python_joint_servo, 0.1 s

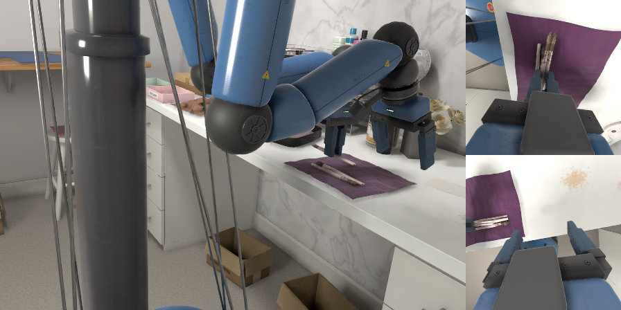R joints 2 -16 134 1 -95 -2, 398 -224 884, 38 0 -93, 0 -100 0, 94. L joints -29 11 94 0 -105 116, 445 9 809, 0 0 -100, 100 -6 0, 14. Torso joints 672. Base. Camera -302 -709 1126, 50 80 -32, 86 -51 6
right.servo_j([0.035, -0.283, 2.332, 0.014, -1.662, -0.030])
right.gripper.move(0.094)
left.servo_j([-0.514, 0.187, 1.644, 0.001, -1.834, 2.028])
left.gripper.move(0.014)
torso.move(0.672)
base.move(0.000, 0.000, 0.000)

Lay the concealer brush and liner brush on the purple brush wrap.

left.servo_j([-0.566, 0.208, 1.600, 0.001, -1.811, 2.140])
left.gripper.move(0.011)
